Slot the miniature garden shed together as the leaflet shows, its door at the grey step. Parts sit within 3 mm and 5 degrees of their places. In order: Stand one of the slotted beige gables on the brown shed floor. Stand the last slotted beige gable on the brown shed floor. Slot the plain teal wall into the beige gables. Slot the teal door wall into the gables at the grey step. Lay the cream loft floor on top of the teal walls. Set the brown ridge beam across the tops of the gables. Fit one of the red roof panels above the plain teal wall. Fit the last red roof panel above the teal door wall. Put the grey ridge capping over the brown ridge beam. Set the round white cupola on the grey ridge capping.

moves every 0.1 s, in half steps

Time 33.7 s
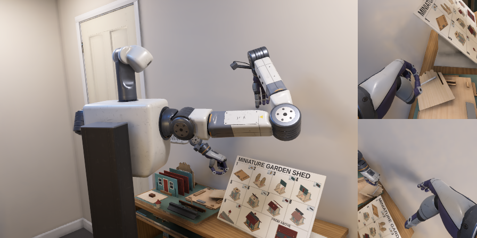C509 R585541575500600500538500592096t515488623i521606624m504606625r487607622l472604602e584547491 L546635620509599490403511520000t518460605i521450606m507455563r490457556l478458551e436576635

hold
L501500498
L503502497500500500500t500495497i499505498m500499498r500499498l500499498
Lt499500500i499500501l500499499
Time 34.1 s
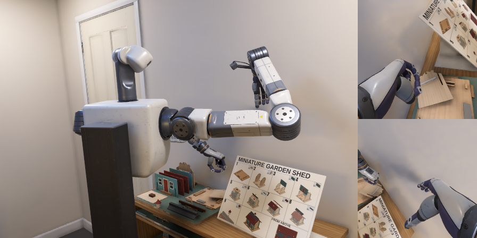C509 R585541575500600500538500592096t515488623i521606624m504606625r487607622l472604602e584547491 L544633620509599487402511516000t518460605i521450606m507455563r490457556l478458551e435576636

Lm500500502r500500501l501500501
Lt500499499m500501504r500501503l501502502
L508506498502504501500t500500499i499498500m500501505r500502504l501502502
L521516495507508504500t500505501i498493501m500501506r500501504l500501502
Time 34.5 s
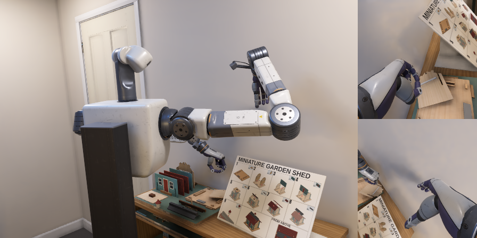C509 R585541575500600500538500592096t515488623i521606624m504606625r487607622l472604602e584547491 L544633620510599487402512516000t517462606i520449607m507455564r490457557l478459552e436576635

L532524488510510506500t500508501i498488500m500502508r500502507l500501506
L534528487512510507500t500508502i498489501m500501507l500501505
R500500498 L534528489512512505500t500505500i499493500r500501505l500501503
L531528492512512505500t500502499l500500502
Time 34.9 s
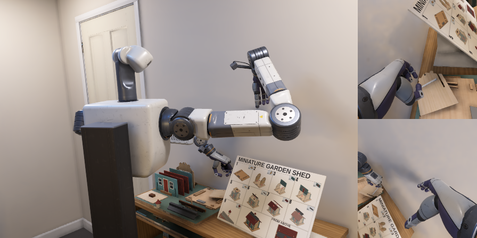C509 R585541575500600500538500592096t515488623i521606624m504606625r487607622l472604602e584547491 L551638618504600494403506524008t517470607i518437608m507457573r490460565l478461557e445577630

L523528494509508504500
L515530494507506502500l501500502
L508530498
L502528500
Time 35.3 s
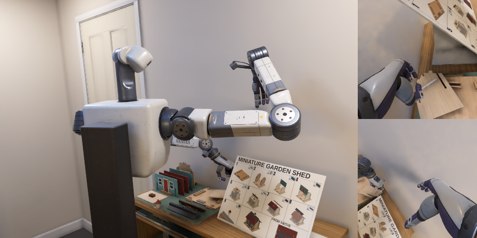C509 R585541575500600500538500592096t515488623i521606624m504606625r487607622l472604602e584547491 L554644617502600498404503529009t517470606i518436608m507457574r490460566l479461559e451579624

L500518500
L498510500
hold
hold
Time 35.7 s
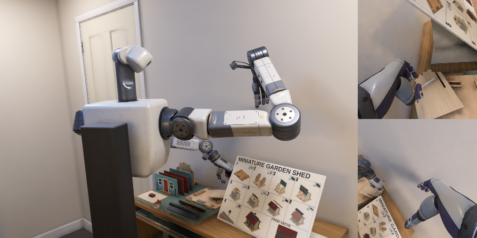C509 R585541575500600500538500592096t515488623i521606624m504606625r487607622l472604602e584548491 L554646617503600499404503529009t517470606i518436608m507457574r490460566l479461559e451581624

hold
L500520500
L499538502
L498544500
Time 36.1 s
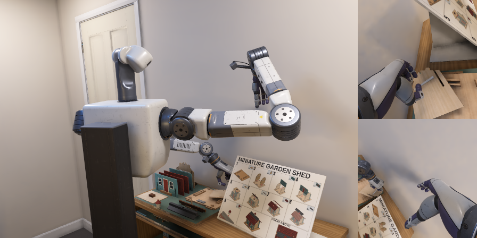C509 R585541575500600500538500592096t515488623i521606624m504606625r487607622l472604602e584548491 L554651618502600498404503529009t517470606i518436608m507457574r490460566l479461559e451583622

L500534502
L502528501
L502522501
L500520502
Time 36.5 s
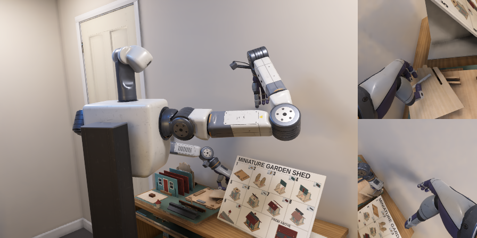C509 R585541575500600500538500592096t515488623i521606624m504606625r487607622l472604602e584548491 L554656618502600498404503529009t517470606i518436608m507457574r490460566l479461559e453586619

L500518502
L500518500
L500514502
hold
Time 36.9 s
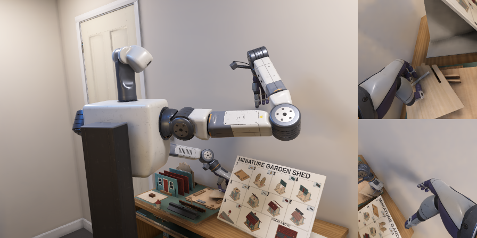C509 R585541575500600500538500592096t515488623i521606624m504606625r487607622l472604602e584548491 L554660618503600499404503529009t517470606i518436608m507457574r490460566l479461559e454588617

hold
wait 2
L500502500
hold
hold
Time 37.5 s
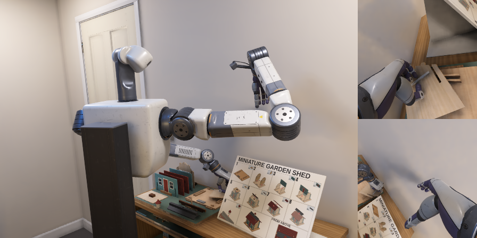C509 R585541575500600500538500592096t515488623i521606624m504606625r487607622l472604602e584548491 L554660618503600499404503529009t517470606i518436608m507457574r490460566l479461559e454588616

L500502500
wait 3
Lt500495500i500504500
hold
hold
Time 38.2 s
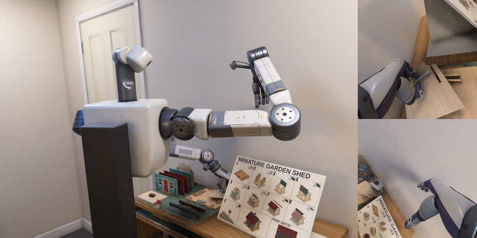C509 R585541575500600500538500592096t515488623i521606624m504606625r487607622l472604602e584548491 L554660618503600499404503529004t517467606i518439608m507457574r490460566l479461559e454588616

Li500504500
Lt500499500
Lt500503500i500504500
Lt500504500i500504500
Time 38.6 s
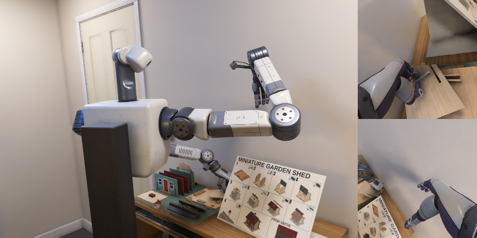C509 R585541575500600500538500592096t515488623i521606624m504606625r487607622l472604602e584548491 L554660618503600499404503529001t517465606i518442608m507457574r490460566l479461559e454588616

hold
Li500504500
Li500502500
Lt500497499i500501499r500500499
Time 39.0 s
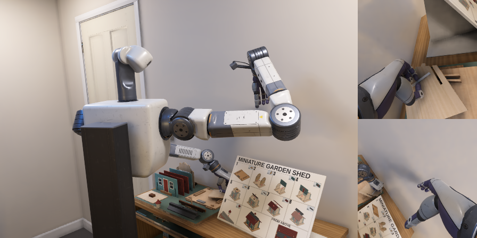C509 R585541575500600500538500592096t515488623i521606624m504606625r487607622l472604602e584548491 L554660618503600499404503529003t517469606i519446608m507457574r490460566l479461559e454588616

Lt501495498i501502498m500500497r500500497l500500497
hold
Lm500500497r500500497
Lt500498500i500502500m500500497r500500497l501499498
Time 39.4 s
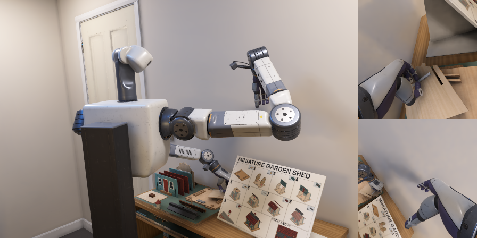C509 R585541575500600500538500592096t515488623i521606624m504606625r487607622l472604602e584548491 L554660618502600499404503529000t518465605i520447606m507457571r490460563l479461557e454588616

Lm500500497l501499498
L500502500t500498500i500504499m500500497r500500497l500499498
Lt500497499m500500497l500500498
Lm500500497r500499498l500500498
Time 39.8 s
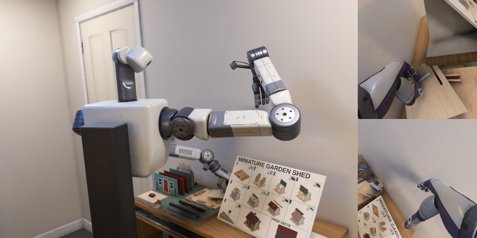C509 R585541575500600500538500592096t515488623i521606624m504606625r487607622l472604602e584548491 L554660618503600499404503529000t518465605i519447607m507457567r490460560l479459554e454588616

Li501504498m500499498l500499498
Lm500499498
Lr499499499
hold
L500502500
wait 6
L500496500t501495498i501506497r500499499
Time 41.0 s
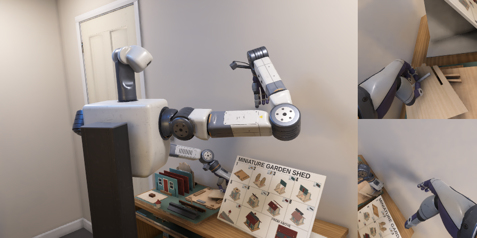C509 R585541575500600500538500592096t515488623i521606624m504606625r487607622l472604602e584548491 L554660618503600499404503529000t518465605i519447607m507456564r490458558l478458552e454588616

L500490500t501493497i501507496
L500486500m500500499l500500499
L500484500t500492496i501508495r500499499
L500480500
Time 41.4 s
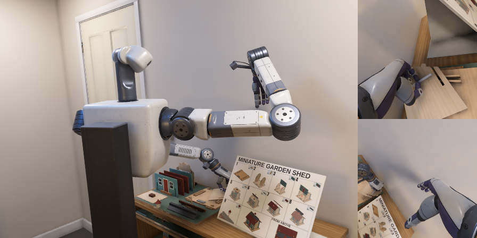C509 R585541575500600500538500592096t515488623i521606624m504606625r487607622l472604602e584548491 L554658618502600499404503529000t518465606i520448607m507456563r490457557l478458551e453587618

L500476500m500499499
L500474500
L500472500
L500468500
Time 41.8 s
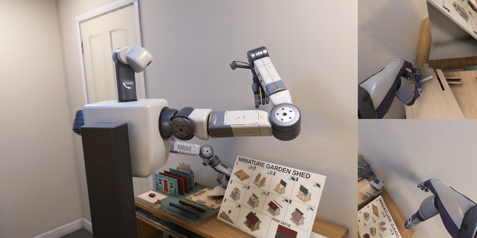C509 R585541575500600500538500592096t515488623i521606624m504606625r487607622l472604602e584548491 L554654618503600499404503529000t517465606i522449607m507455563r490457556l478458551e452585620

L500468500498500500500
L500472500
L500476500t502491496i499507496r500500499
hold
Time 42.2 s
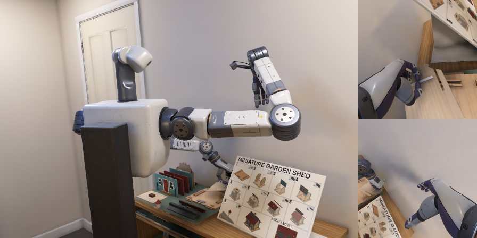C509 R585541575500600500538500592096t515488623i521606624m504606625r487607622l472604602e584548491 L554647618502600498404503529000t518465606i522449607m507455562r490457556l478458551e451583622

L500494500
hold
hold
L494494501500504500500
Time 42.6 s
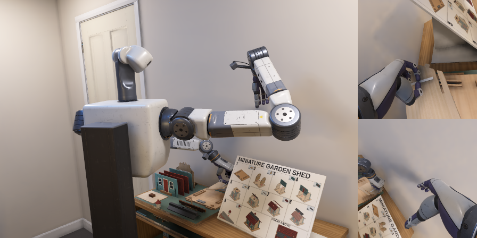C509 R585541575500600500538500592096t515488623i521606624m504606625r487607622l472604602e584548491 L554647618502600498404503529000t518465607i523449608m507455562r490457556l478458551e451582623

L486486503499508502500
L479480505497512503500
L477476506495512503500
L475476506495514503500
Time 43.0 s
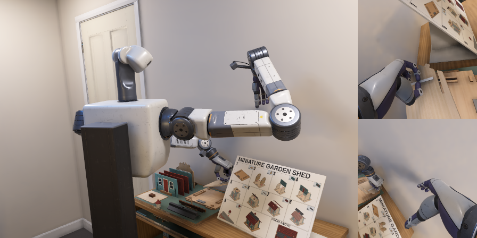C509 R585541575500600500538500592096t515488623i521606624m504606625r487607622l472604602e584548491 L551643619501600496406502535000t518465607i523449608m507455562r490457556l478458551e449581625

L475476506494514501500t503491495i498507495
L475476506494514501500e485488516
L473478509495514503500
L475476506495516503500
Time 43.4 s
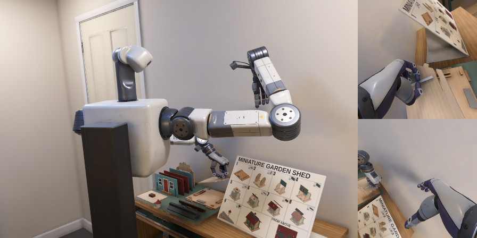C509 R585541575500600500538500592096t515488623i521606624m504606625r487607622l472604602e584548492 L546639620499600493410502543000t518465607i522449608m507455562r490457556l478458551e446579628

L475478506495516503500
L475478508497514503500
L473480509495516503500
L473480509495516503500
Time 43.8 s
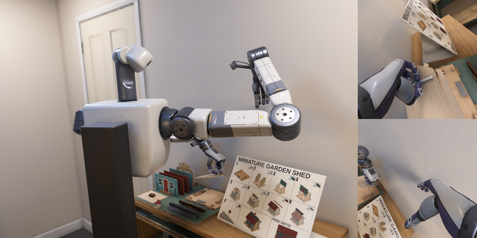C509 R585541575500600500538500592096t515488623i521606624m504606625r487607622l472604602e584548492 L540634622496599490415502553000t518465607i522449608m507455562r490457556l478458551e444578630

L471480509495516503500e493484512
L472482511495516503500e495476514
L472482511493518504500e496478509
L472482511493518504500e500486506
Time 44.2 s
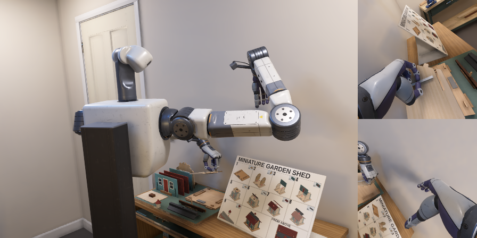C509 R585541575500600500538500592096t515488623i521606624m504606625r487607622l472604602e584548491 L535631624492599487422502562000t518465607i522449608m507455562r490457556l478458551e442575632

L472482511495518503500t503490494
L474482511495518503500
L476484510495516503500
L478486510495514503500
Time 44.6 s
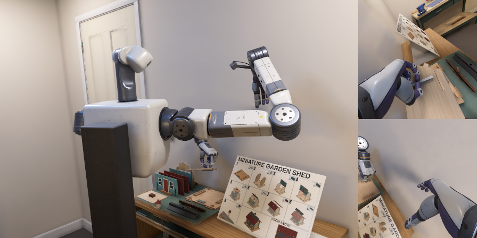C509 R585541575500600500538500592096t515488623i521606624m504606625r487607622l472604602e584547491 L529627626489598484430503571000t518465607i522449608m507455562r490457556l478458551e442573633

L483490506497510503500
L487492505497508503500
L491494504499506502500
hold
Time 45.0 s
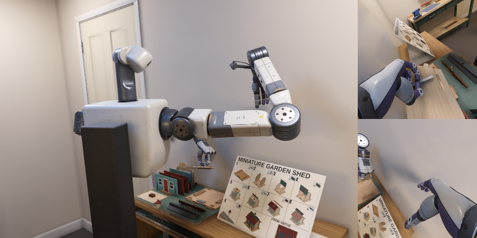C509 R585541575500600500538500592096t515488623i521606624m504606625r487607622l472604602e584547491 L526625627486597483434504575000t518465607i522449608m507455562r490457556l478458551e443572633

hold
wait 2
Ri501500500r500492501l500499501
Ri502500500m501500500r500462496l502480507
Rm502500500r502437471l505448498
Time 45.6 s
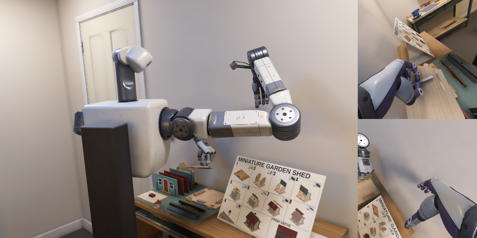C509 R585541575500600500538500592096t515488623i522605624m504606625r487593623l472599605e584547491 L526625627486597483435504576000t518465607i522449608m507455562r490457556l478458551e443572633

Rm502500500r502447450l507438471
Ri501500500r502474452l505459452
Rr501496473
Rl500500483
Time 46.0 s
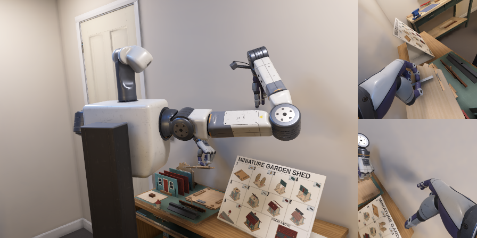C509 R585541575500600500538500592096t515488623i524605624m506606625r490540569l479538565e584547491 L526625627486597483435504576000t518465607i522449608m507455562r490457556l478458551e443572633

Rr500500497
R488508501t500511501i500485501m500488500l500501498
R466522504t500512501r500500499
R444536506t500514501i500488500m500488500
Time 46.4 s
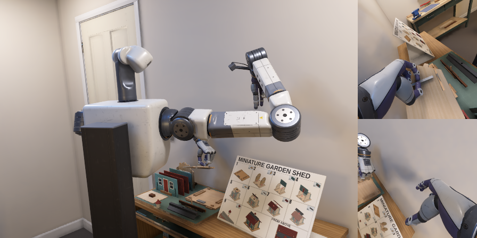C509 R584542575500600500538500592089t515494624i524596626m506600625r490540566l478539560e584549492 L526625627486597483435504576000t518465607i522449608m507455562r490457556l478458551e443572633

R432542507t500512500i500489500m500488500
R426546508t500512500i500488500m500488500
R426546508t500512500i500488500m500488500l501500500
R428546508t500511500i500488500m500488500
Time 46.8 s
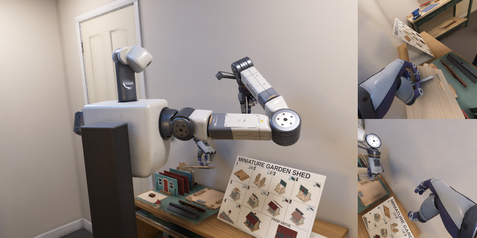C509 R568551577500600500538500592055t515511624i524579626m506583625r490540566l478539560e585552493 L526625627486597483435504576000t518465607i522449608m507455562r490457556l478458551e443572633

R430544507t500510500i500488500m500488500
R440538507t500509500i500489500m500488500
R456528505t500509500i500494500m500495500
R474516502t500508500m500495500
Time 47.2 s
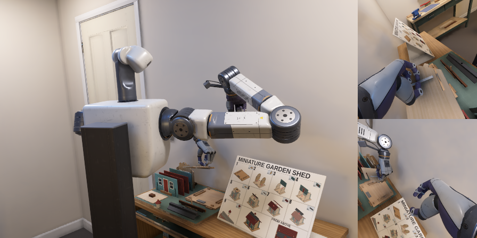C509 R557559578500600500538500592030t515523625i524566626m506569626r490540566l479539560e584549492 L526625627486597483435504576000t518465607i522449608m507455562r490457556l478458551e443572633

R488506501t500504500m500496500
Ri500499499m500498499
Rt500507498i500496499m500496499r500500499l500500498
Rt500501500i501500500m500499500r500501500l500499500
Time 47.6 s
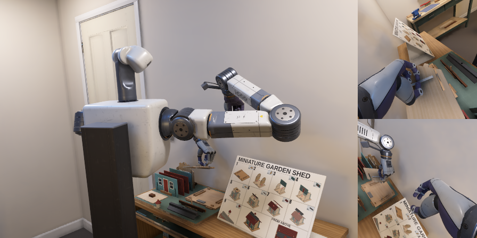C509 R555560579500600500538500592022t515528624i524564625m506566625r490540566l479539560e584548492 L526625627486597483435504576000t518465607i522449608m507455562r490457556l478458551e443572633

Ri500501500r500500501
Rr500500501l500500501
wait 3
R502500501
R502502501
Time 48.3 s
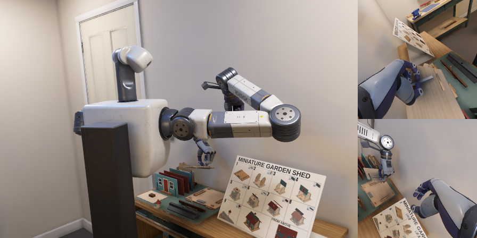C509 R555560579500600500538500592022t515528625i524565625m506565625r490540566l478539560e584548492 L526625627486597483435504576000t518465607i522449608m507455562r490457556l478458551e443572633

R500508502498498500500
R500514502498494500500
R501518504496492501500
R501524506496490501500e503532512
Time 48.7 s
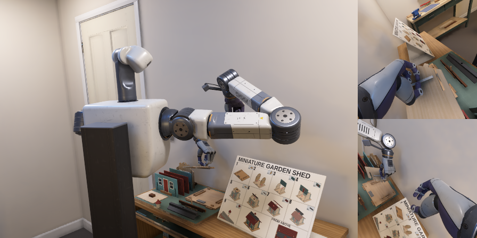C509 R555562579500600499535501594022t515528625i524565625m506565625r490540566l478539560e585551492 L526625627486597483435504576000t518465607i522449608m507455562r490457556l478458551e443572633

R500530508494486501500e504540516
R497536511494482501500e503550522
R493542514494478501500e500548525
R486546518494476501500e501554529
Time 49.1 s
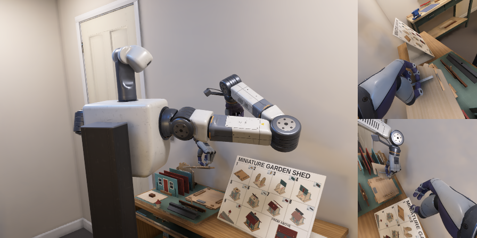C509 R555569581499600495524506597022t515528625i524565625m506565625r490540566l478539560e585559496 L526625627486597483435504576000t518465607i522449608m507455562r490457556l478458551e443572633

R481548521492470500500e501552537
R473550525491466498500e501552545
R466552529493462498500e497554552
R457554533493456496500e495554563
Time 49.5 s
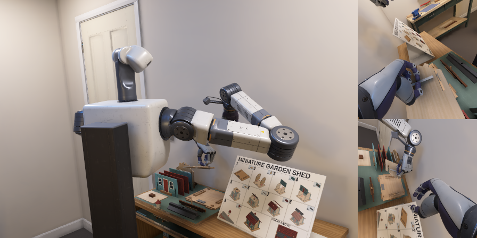C509 R550579586501599489502511599022t515528625i524565625m506565625r490540566l478539560e585570505 L526625627486597483435503576000t518465607i522449608m507455562r490457556l478458551e443572633

R448550538494452493500e493550572
R438550540496446491500e489542581
R428548541495442489500e487538588
R421544540497438486500e484532593
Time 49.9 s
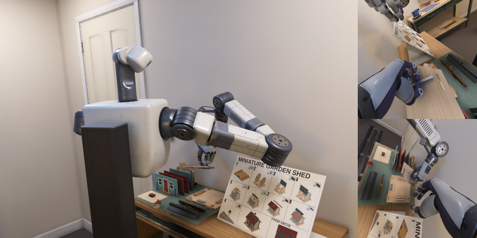C509 R539589593512598487467516593022t515528625i524565625m506565625r490540566l478539560e584579520 L526625627485597483435503576000t518465607i522449608m507455562r490457556l478458551e443572633

R417540539498436482500e481524597
R413538538499432478500e476514603
R412534534500430475500e472504604
R410530529501428473500e468496605
